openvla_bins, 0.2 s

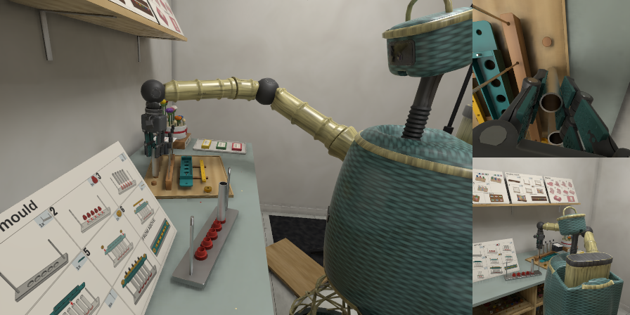R -322 -24 1005, -8 94 34, -97 -16 19, 23. Base. Camera 474, 8 -93 -35

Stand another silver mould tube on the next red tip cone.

129 118 124 128 128 128 29 128 128 128
